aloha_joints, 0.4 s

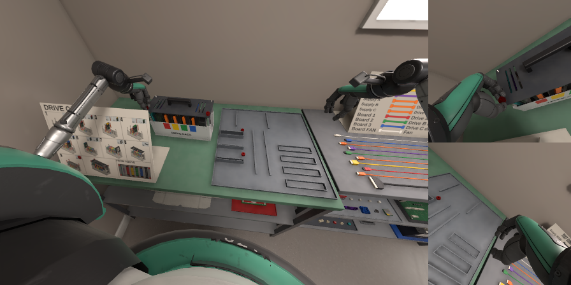R joints 51 38 -28 83 49 -79 3, 609 -274 237, 0 -1 -100, 96 27 0, 28, tips 15 25 124, 24 68 125, 7 68 125, -10 40 66, -21 39 60. L joints 19 54 -2 95 40 -76 23, 515 476 183, -1 2 -100, -95 -32 0, 9, tips 15 -34 125, 24 -58 125, 6 -58 126, -10 -40 61, -21 -40 55. Torso joints 368. Base. Head 17 49. Camera 85 23 572, 61 19 -77, 28 -96 -1
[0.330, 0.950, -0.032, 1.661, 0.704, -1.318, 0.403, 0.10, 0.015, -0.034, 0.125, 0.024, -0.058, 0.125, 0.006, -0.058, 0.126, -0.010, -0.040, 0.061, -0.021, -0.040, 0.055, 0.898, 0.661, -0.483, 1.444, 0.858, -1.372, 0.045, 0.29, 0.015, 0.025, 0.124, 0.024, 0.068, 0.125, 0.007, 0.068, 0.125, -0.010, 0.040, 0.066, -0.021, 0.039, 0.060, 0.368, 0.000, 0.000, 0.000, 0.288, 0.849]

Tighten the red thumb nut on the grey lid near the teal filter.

[0.545, 0.964, -0.097, 1.276, 1.343, -1.370, -0.780, 0.00, 0.016, -0.048, 0.120, 0.022, -0.051, 0.123, 0.006, -0.051, 0.122, -0.010, -0.040, 0.058, -0.021, -0.041, 0.052, 0.899, 0.660, -0.484, 1.441, 0.857, -1.372, 0.043, 0.29, 0.015, 0.025, 0.124, 0.024, 0.067, 0.125, 0.007, 0.068, 0.126, -0.010, 0.040, 0.066, -0.021, 0.039, 0.059, 0.368, 0.000, 0.000, 0.000, 0.287, 0.847]
